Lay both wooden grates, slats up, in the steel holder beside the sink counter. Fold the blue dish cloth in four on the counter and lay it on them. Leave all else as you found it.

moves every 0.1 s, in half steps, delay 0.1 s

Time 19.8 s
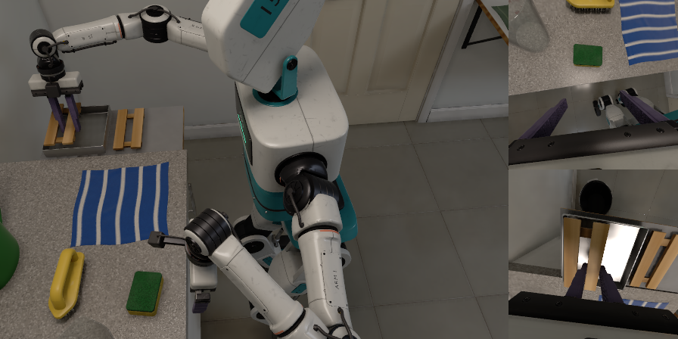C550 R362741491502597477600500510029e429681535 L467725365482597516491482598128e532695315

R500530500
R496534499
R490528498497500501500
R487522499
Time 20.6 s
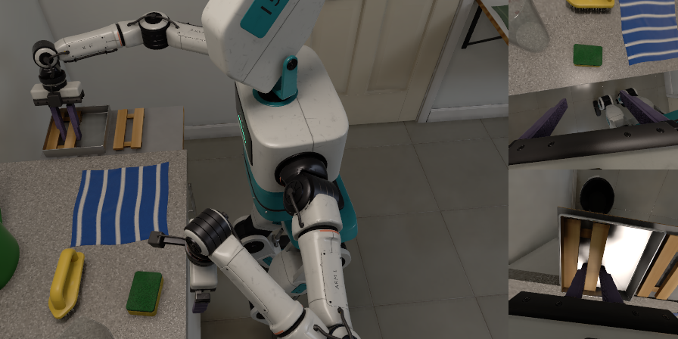C550 R360750490502597476600500510029e428685533 L467725365482597516491482598128e532695315

hold
R498504499500500500514
R498504499500500500512
hold
hold
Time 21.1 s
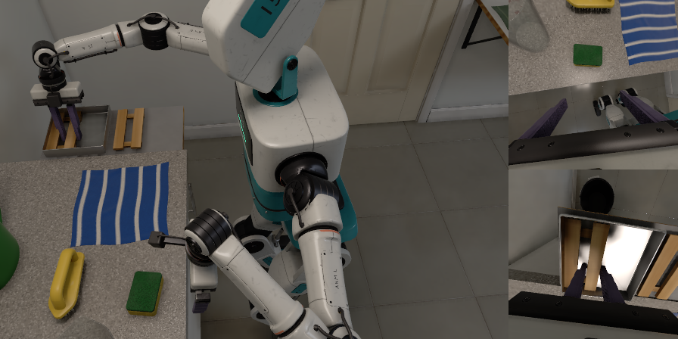C550 R359750490502597477600500510032e428685533 L467725365482597516491482598128e532695315

hold
hold
R502492501506500500500
R502472501514500501500
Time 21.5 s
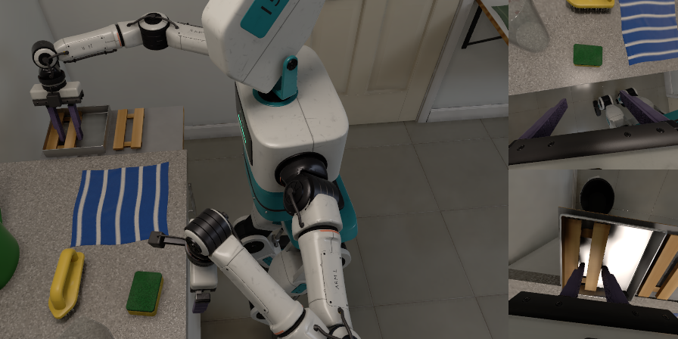C550 R359750491502597477600500510041e428685533 L467725365482597516491482598128e532695315

R504446500525498503500
R512430503531500504500e497444469
R534440507527500502500
R564472519515500500500
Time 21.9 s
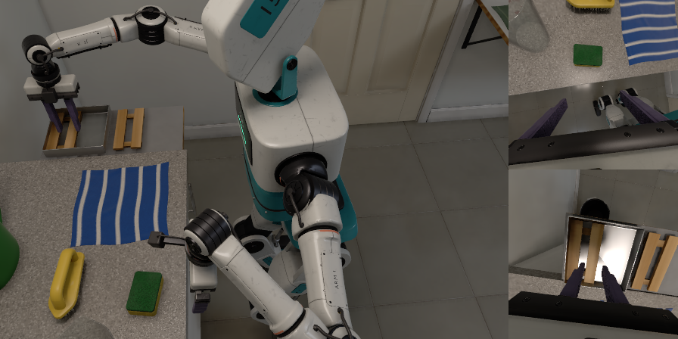C550 R361738491500600495599501510041e428677528 L467725365482597516491482598128e532695315

R587496526
R599504528
R602506525500500500500
R598512524
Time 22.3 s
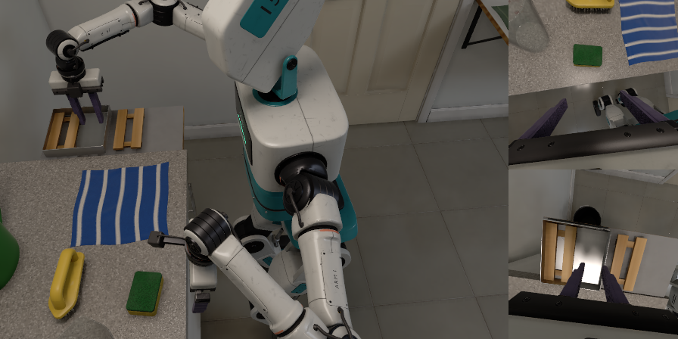C550 R380737496499600500599501510041e435673545 L467725365482597516491482598128e532695315

R583520520e539502559
R549532513e522508532
R520534504
R504522500
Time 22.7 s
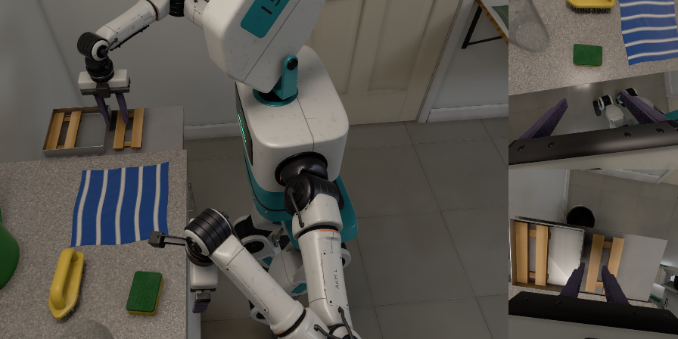C550 R395742500499600500599501510041e442674558 L467725365482597516491482598128e532695315

hold
R500500500
hold
R500504500
R500514500
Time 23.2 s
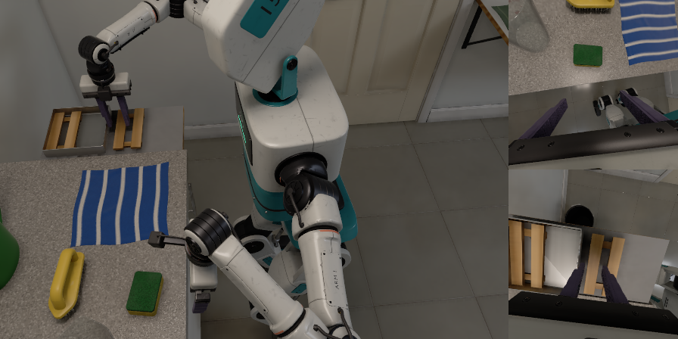C550 R395744500500600500599500510041e442676558 L467725365482597516491482598128e532695315

R500522500
R501524498
R501522498
hold
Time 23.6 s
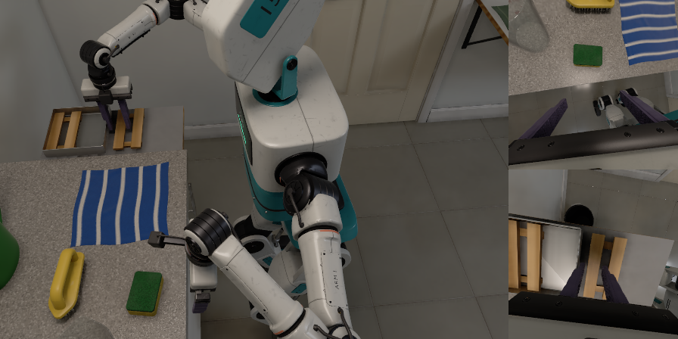C550 R395747499500600500599500510041e442677558 L467725365482597516491482598128e532695315

hold
R500500500500500500481
hold
hold
hold
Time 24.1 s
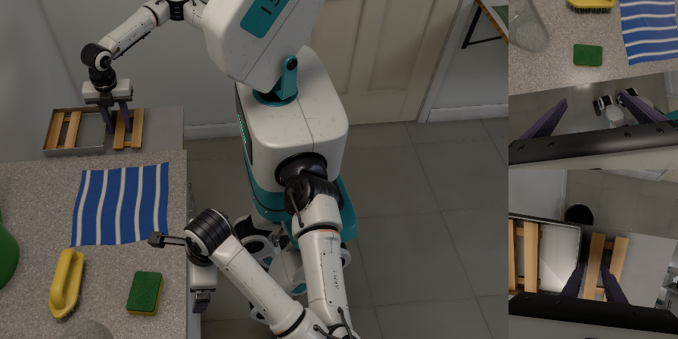C550 R395749499500600500599500510041e442678558 L467725365482597516491482598128e532695315

hold
hold
hold
R500486500
R500468500500500500490
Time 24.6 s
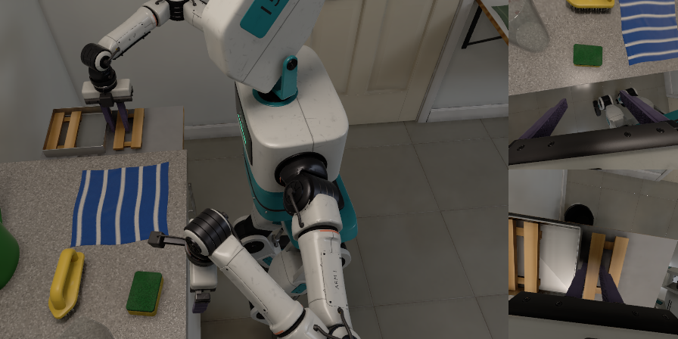C550 R395749499500600500599500510029e442678558 L467725365482597516491482598128e532695315

R496448499
R492436499
R467448498
R436470494
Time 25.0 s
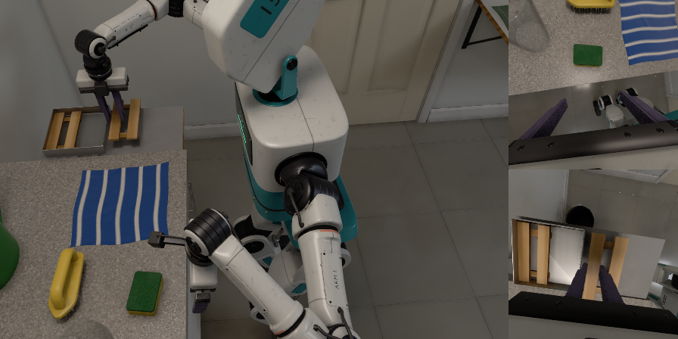C550 R393737499499600500599501510029e442674557 L467725365482597516491482598128e532695315

R415490492e466490444
R409498492e462494433
R415502492e466502435
R429508494e472506441
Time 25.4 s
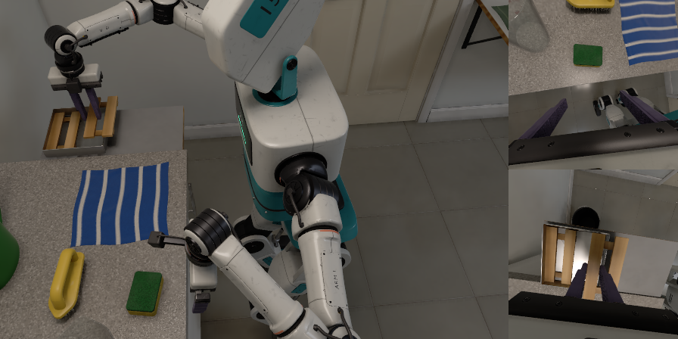C550 R375735497501600500599499510029e435672545 L467725365482597516491483598128e532695315

R454516497
R477522499
R493520502
hold
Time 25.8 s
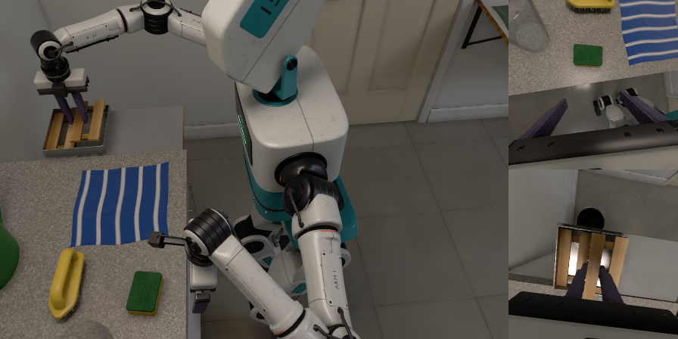C550 R367739497500600500599500510029e431674536 L467725365482597516491482598128e532695315

hold
hold
R502512501
R504524501
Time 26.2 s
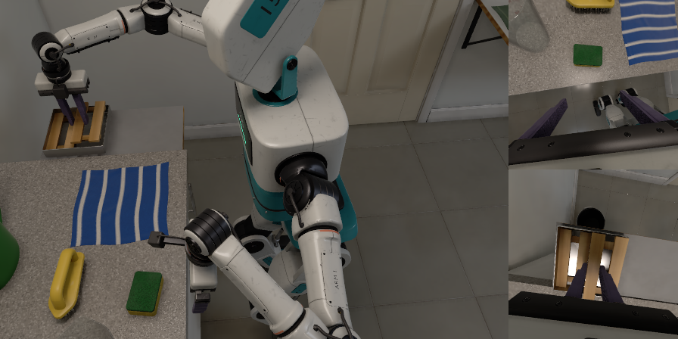C550 R367739497500600500599500510029e431675537 L467725365482597516491482598128e532695315

R502528501499500502500
R500524500500500506500
R503522499500500506500
R503518499500500506500
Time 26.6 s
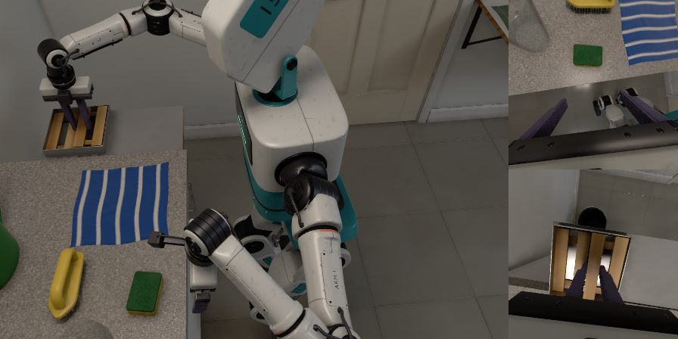C550 R367744497498600500599502510029e431677539 L467725365482597516491482598128e532695315

R500512500499500504500
hold
hold
R500500500500500500514
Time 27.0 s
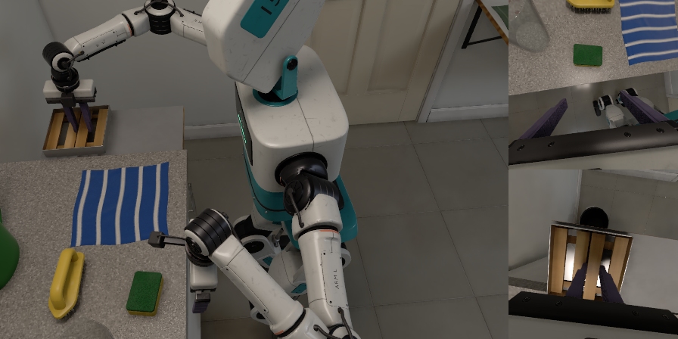C550 R368747497495600499599505510029e432678541 L467725365482597516491482598128e532695315

R500500500500500500509
hold
hold
hold
hold
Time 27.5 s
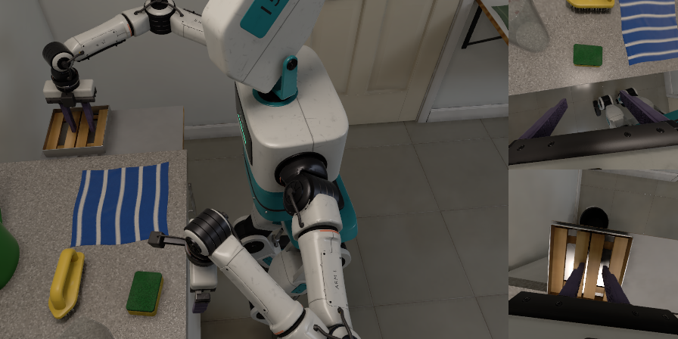C550 R368747497495600499599505510043e432678541 L467725365482597516491482598128e532695315

hold
hold
R500492500 L490500505
R500474500501500496500 L471500514499500502500
R501458496500498494500 L450498523497500503500e406538508
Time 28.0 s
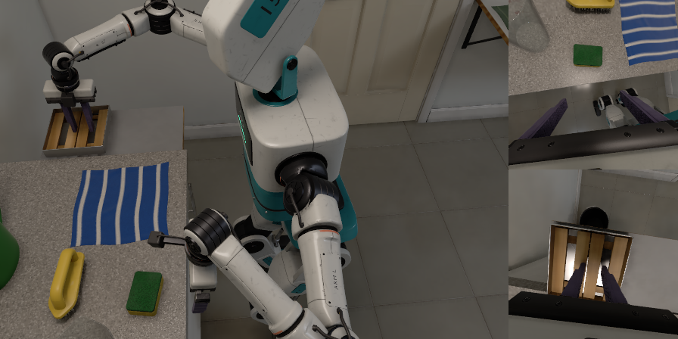C550 R368746497495600499599505510038e432678541 L466725365482597516491482598128e530697315

R506448490501494492500 L434498532e398518513
R524456473502484494500 L428498536497498503489e405502516
R547474447503470499500 L427498538496498505500e415490520
R563490428504458501504 L428496536496500505480e428482519
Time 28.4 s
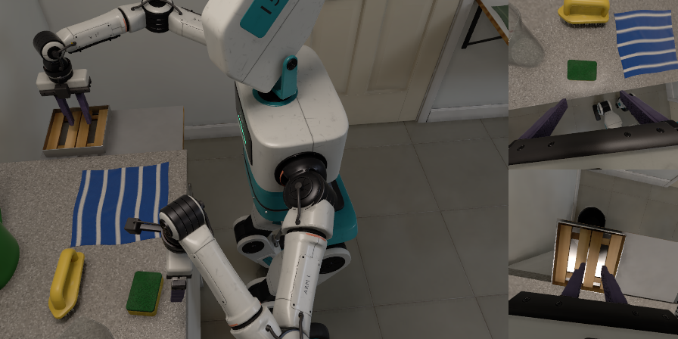C550 R370737494499600500599501516038e431674538 L453724372480597514491484598128e509702318

R567494423504456501500 L428496534496500505500e436476520
R568498421502456501500 L428498534498498506470e444470521
R568498421503454499500 L430500535499498504500e448466523
R568496421503454499500 L430498535499500504491e453466522
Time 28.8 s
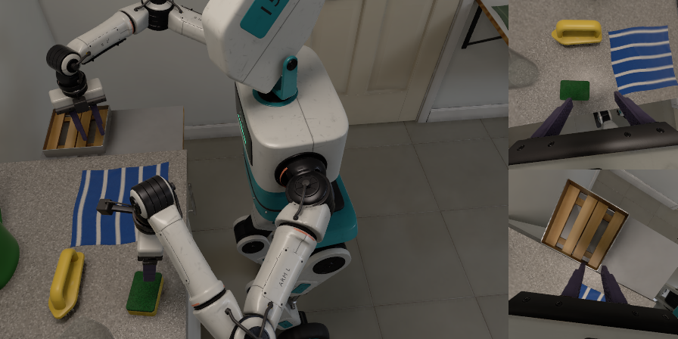C550 R384735478497600502589501546038e431671536 L438724379478597510490488599098e494697323

R568496421502456501500e497498481 L428498534498500506500e453466527
R568496421502456501500e492488460 L428498534498500506491e451478532
R568498421504454501500e493480448 L430498535498500506500
R568498421504454500500 L429500532498498506490
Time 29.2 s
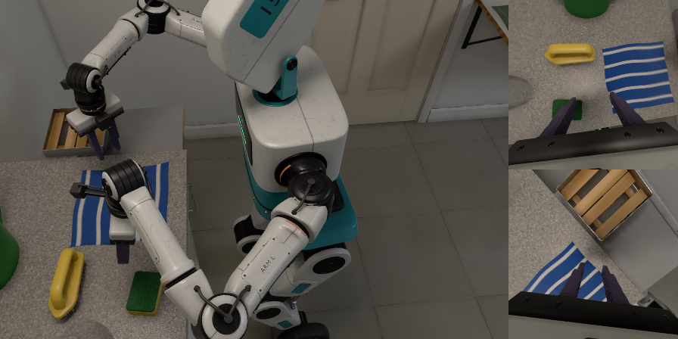C550 R397734463495600503571501571042e430669528 L424723386476597508490490599081e482690329

R568496421503456499500 L428498534498498506500
R567498423502456501500 L430498535499500504491
R567498423502454501500 L430498535497500503500
R568498421502454501500 L428498534498500506491
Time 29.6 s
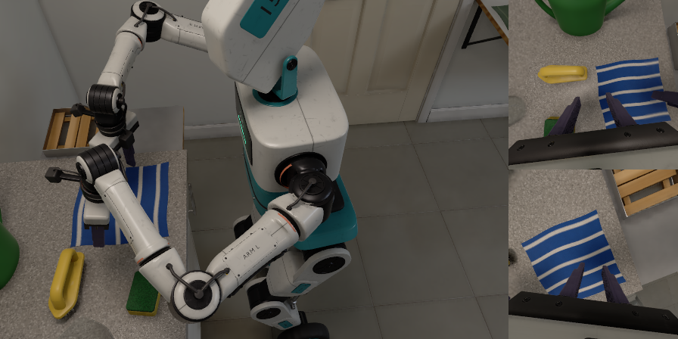C550 R414734444493600504539499592042e428666515 L407723394474596505490492599061e470688340

R568498421502456501500 L428498534498500506500
R565500422502458501500 L434504532498498506490
R559504422502462501500 L440514528
R546514428502470501500 L453532516499500504500
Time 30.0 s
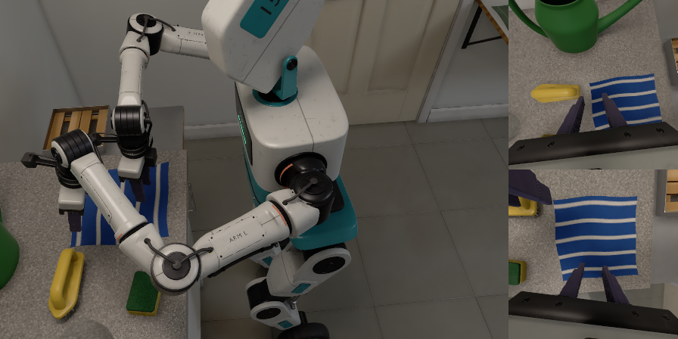C550 R428733426491599504506497600042e429666499 L392723401472596502489495599042e461685352

R531528437502480501500 L470552501
R519536447500490500500 L486566492
R509538454 L494570487
R504534463 L501564487
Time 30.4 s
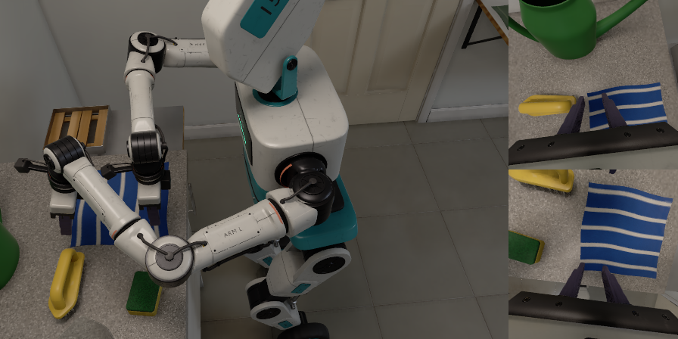C550 R436738412490599504489495599042e432669484 L385733402471596501489496599042e459689355

R502526473 L503552488
R503518482 L502534494
R501508492
L501502498
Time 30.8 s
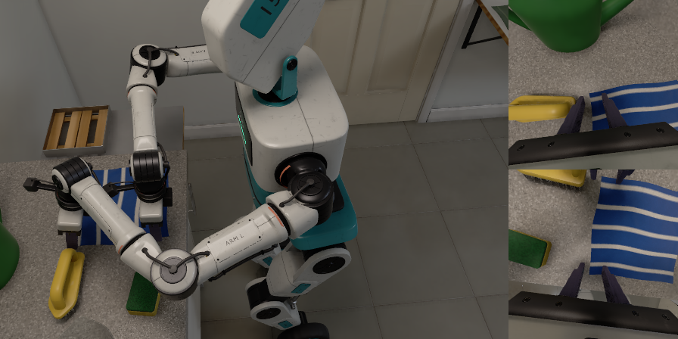C550 R437744406490599504489495599042e434672478 L385744400470595501489496599042e461695352

hold
hold
R498512506 L500512506500500500496
R498524510 L498524510
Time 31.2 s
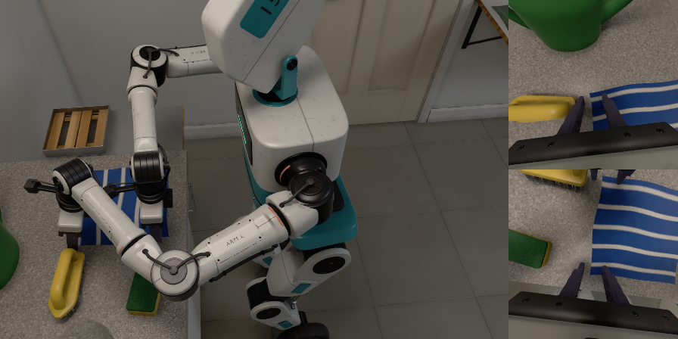C550 R437745406490599503489495599042e434672478 L385744400470595501489496599042e461695352

R499528508 L499528508
R499524502 L499524504500500500506
R500516500 L500518500
R502510501500500500490 L500510500500500500491
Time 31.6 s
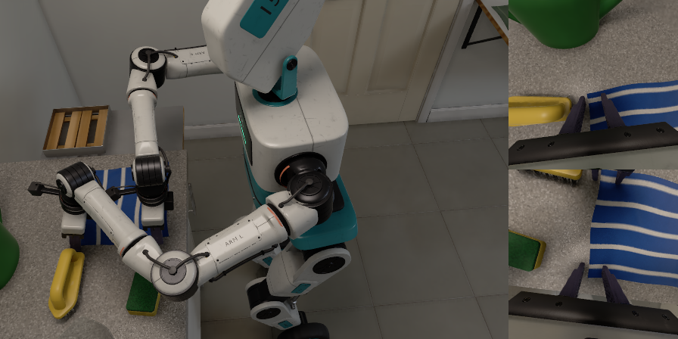C550 R436750407490599503489496599042e433675479 L385749402470595501489496599038e461698353

R501510503 L499512502
R500510504503500499479 L500512504503500499481
R501510509 L499510508
R498510516503500499480 L498510516503500499490
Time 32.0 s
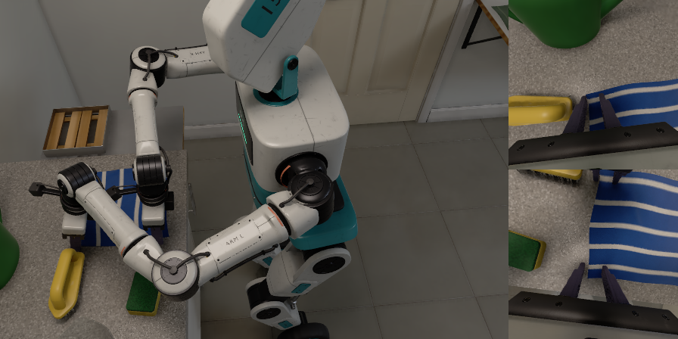C550 R436750407489599502490497599031e433675479 L385749401470595500489496599021e461698353

R497508518e496496509 L497510518
R498508516502500501495e497492512 L497510512500500500495
R499508514502498501495 L500510511500502500495
R499508514 L500510511
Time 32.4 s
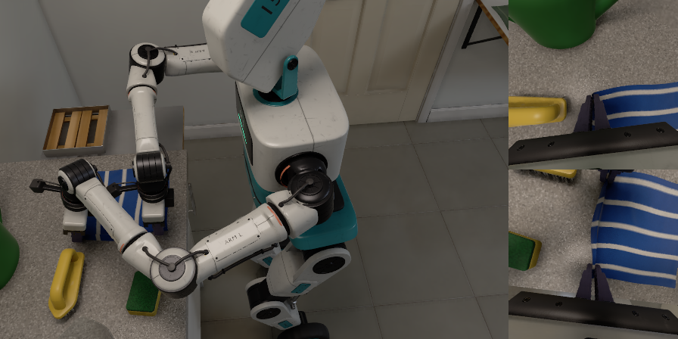C550 R436750410489599503490496599007e432674482 L385749404470595501489496599006e460698354

R497508512 L498510510501500498500
R498508510 L499508508
R499506508 L498508506501500498490
R500502506 L499504504
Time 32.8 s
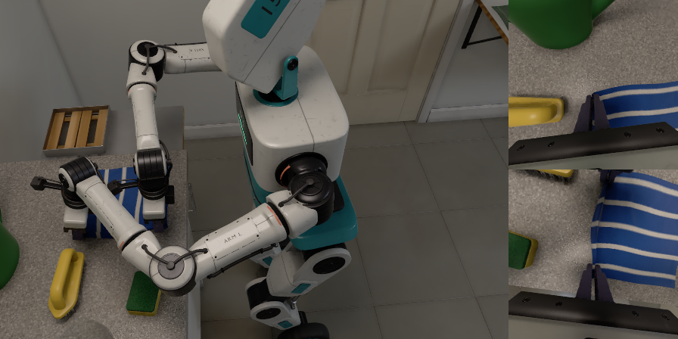C550 R436750412489599503489496599007e431673484 L385749406470595501489495599006e460698355

R499486508498502499500 L500488506496500499500
R498468510496502499500 L498470510494500500500
R497460512494500500500 L499458513494500500500
R500462511494498500500 L500460511496500500500
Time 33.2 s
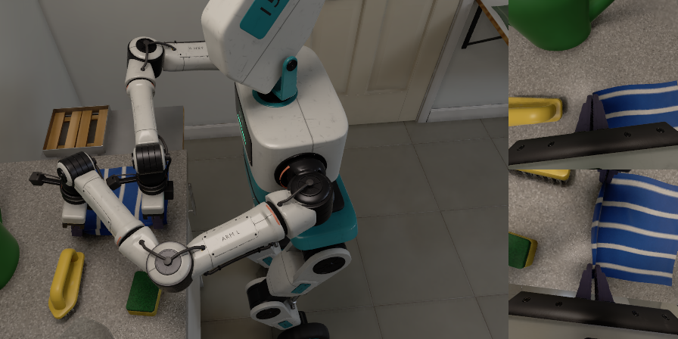C550 R436747414490599502490497599007e431672486 L384746407471596499489497599003e458696357

R500478506 L500478506
L499494502498500499500
hold
L500500500
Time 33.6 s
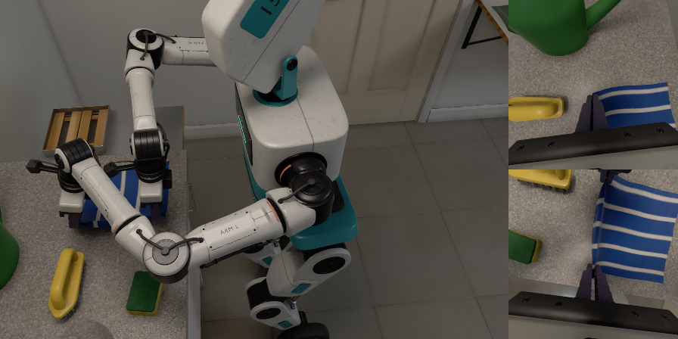C550 R435741415490599499489500599007e430669490 L384741409471596497489500599003e457692360

R500498504 L499498504
R499486519498500499500 L497486518
R494474536494500500500 L496474537
R491466556492502499500 L493464555
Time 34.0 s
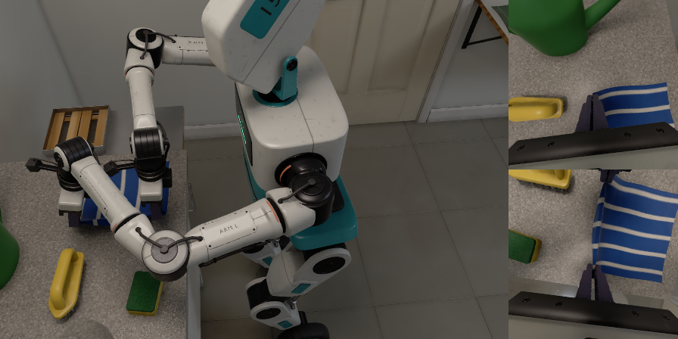C550 R435741416490599499489500599007e430669492 L384741409471596497489500599003e456692361

R491464572490500498500 L492464570
R490474580490500498500 L490474580502500501500
R490488584490500498500 L490488584
R490500584491500496500 L490498584
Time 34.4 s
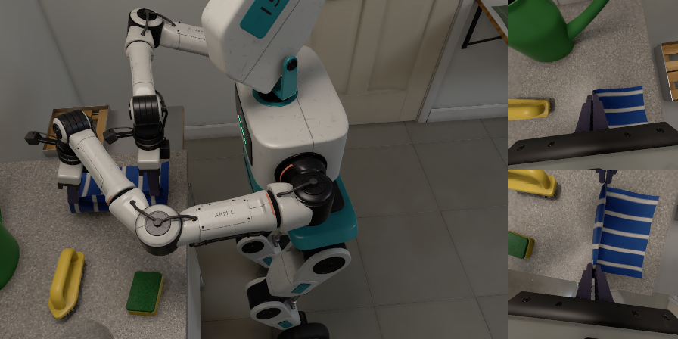C550 R434734429490599491489507599007e428667512 L383733422471596497489500599003e452687374

R489508582491500496500 L490508580
R489522571492500499500e519522589 L492522570501500503500
R492536557494500500500 L492536557
R494544547496500499500 L494544547e498528542
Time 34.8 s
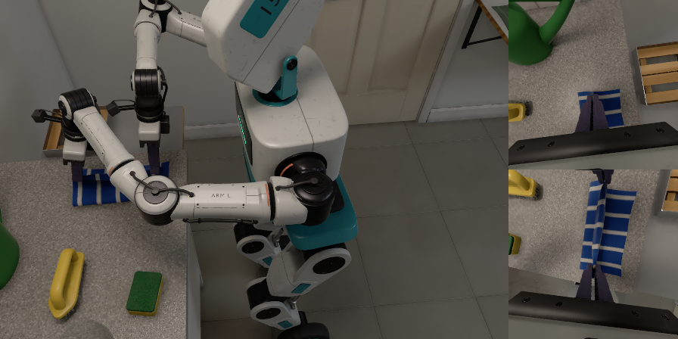C550 R431735448492598482489517598007e431672535 L380735442471596497489499599003e450685389

R495548541496500499500 L495546541
R495542535 L495542535
R497534529498500499500 L498534527
R498520516 L498520516
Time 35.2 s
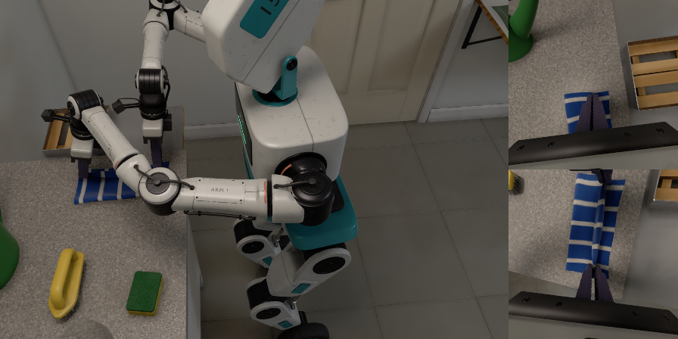C550 R430744457492598479489520597007e435679547 L379743450470596498489499599003e450690398

hold
L500500500
hold
R500500500500500500515 L500500500501500498520
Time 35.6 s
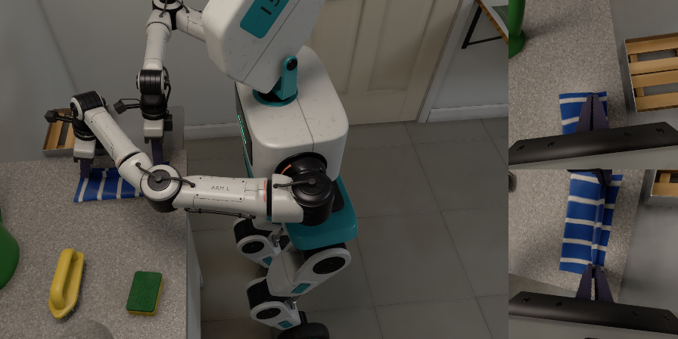C550 R430747460492597479489521597007e436680549 L379747453470595498489499599003e450692400

hold
hold
hold
hold
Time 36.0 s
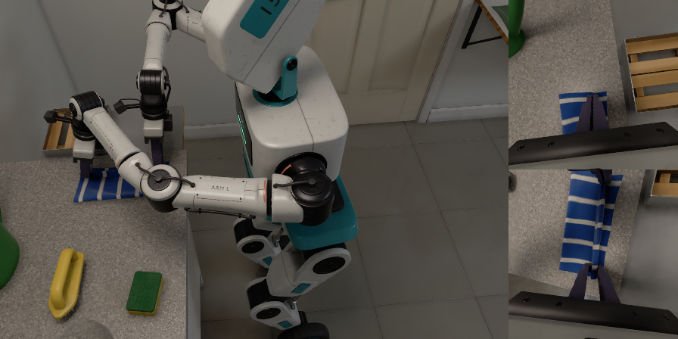C550 R430747460492597479489521597022e436680549 L379747453471596498489498599008e450691400

hold
R501500503502500501500 L501500503502500501500
R499502519510500502500 L499502519512500503500
R495502535521500502500 L495502535521500502500
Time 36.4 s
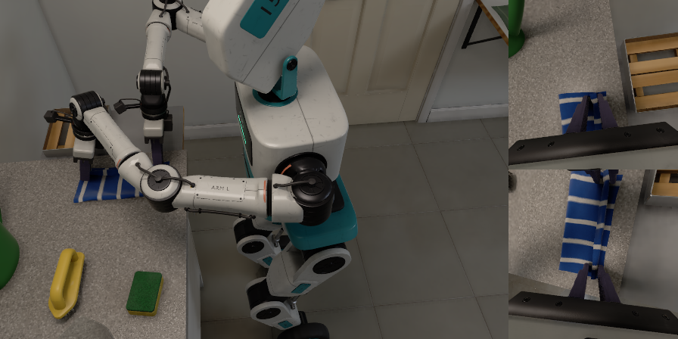C550 R430747460492597479489520597022e436680549 L379747453471596498489498599023e450692400

R495502541521500502500 L495502539519500501500
R497498540514500501500 L496498537514500501500
R500480532508500501500 L499478519
R503462520e512474509 L500456494504500501500
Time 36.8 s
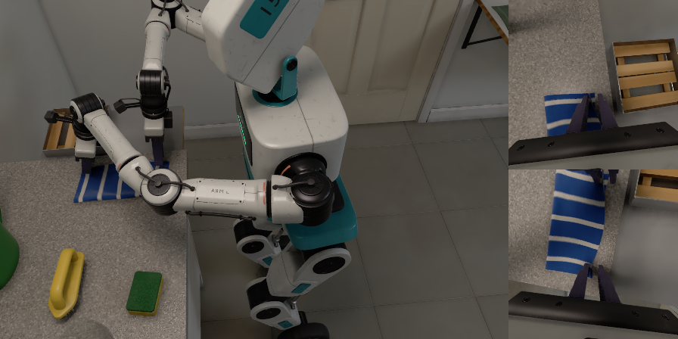C550 R429747468491599492489507599022e436678549 L378747461469595511489485598023e450693400

R503456508503506499500 L507444466501500498500
R504460501503512497500 L517444446498500495500
R499474497505518493500 L528452429490502492500
R493490497504526491500 L536460415485502488500
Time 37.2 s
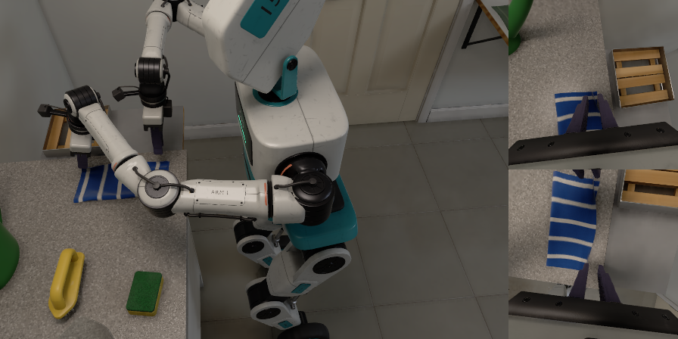C550 R429740471491599494492505600022e437673550 L379737457470595512489484598023e450689394

R489500496504530489500 L540464408484500485500
R487502495504532491500 L543466407485500483500
R473500487503542493500 L542472411487500484500
R454500480501552496500 L539478417493502486500e511478444
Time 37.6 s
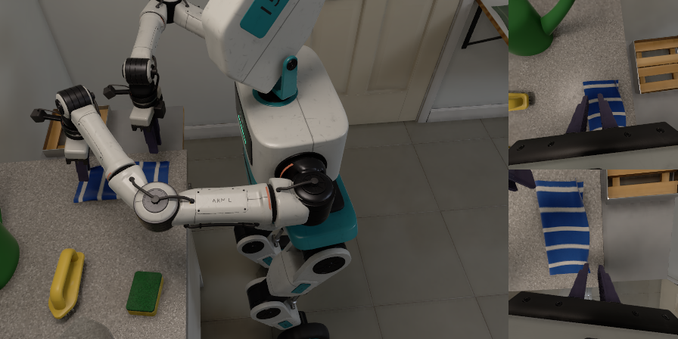C550 R427738470498600499515502599022e435672546 L388728437479598502489496599023e451683382

R441502475501558498500 L537486422496502488500e519470435
R434500470500562500500 L533488427498500488500e522472438
R433500469499564502500 L533490432500498489500e522474444
R430500470499562502500 L533490433500500489500e526478446
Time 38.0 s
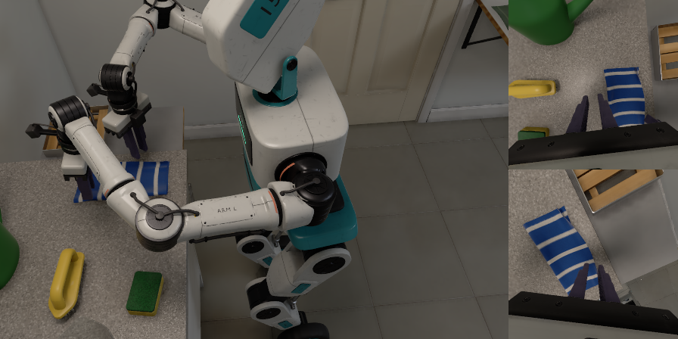C550 R416738464500600500555500583022e432672538 L396724419487599499490500599023e454678368

R430500470499562502500 L532490431500500489500e529476447
R431502468500562500508 L532490431502500490500e529480449
R427510467500558500500 L532488435502500490500e529484453
R423516465500550500518 L531488439501500492500e532480457
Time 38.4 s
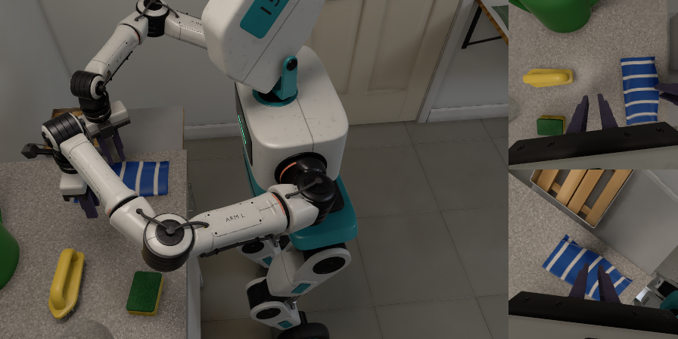C550 R402738459501600500584500554022e429671527 L402722406493600499489500599023e461673356

R424524468501540498500 L525488448500500494500e529482464
R432526471501532498506 L519488456500500496500
R445522476500522500500 L515492467500500496500
R460516482500514500500 L511494478
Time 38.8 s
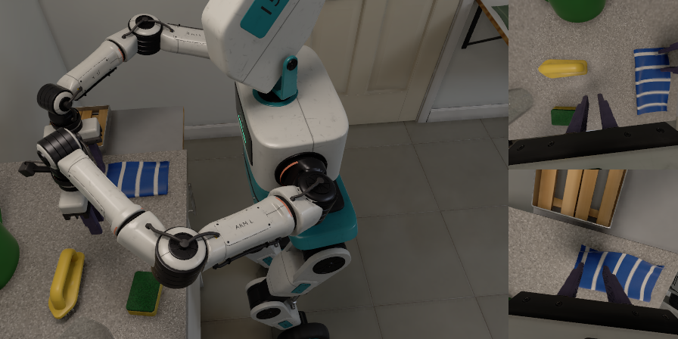C550 R385742451504600501598496518046e426675511 L409719393498600500489500599023e467670348

R480510490499506502500 L505496487
hold
R497500501499500502500
hold
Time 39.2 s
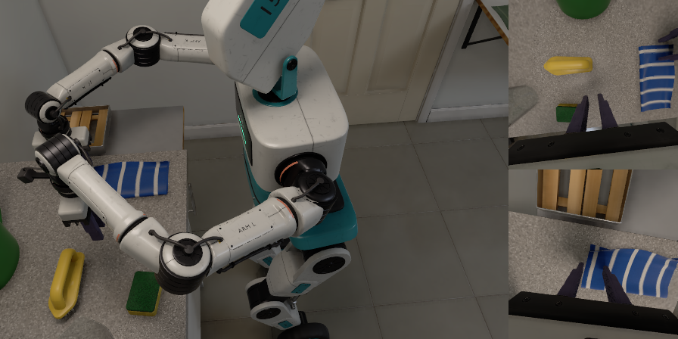C550 R380745448504600500599496511046e426677505 L410718390500600501489499599023e468670346

L500500500
hold
hold
R496514500
R489526500
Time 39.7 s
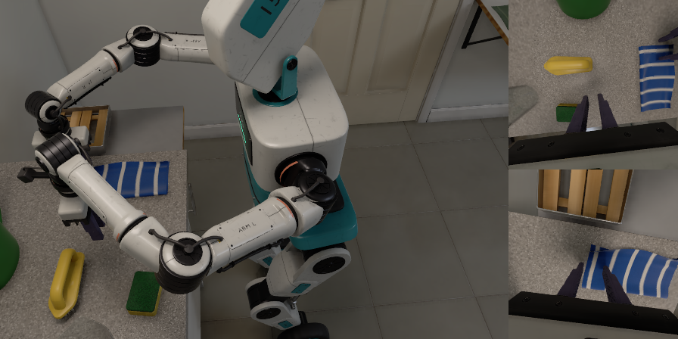C550 R379745449504600500599496511046e426677505 L410718390500600500489500599023e468670346

R491530501
R497526501
R500516500
R500510500500500500489
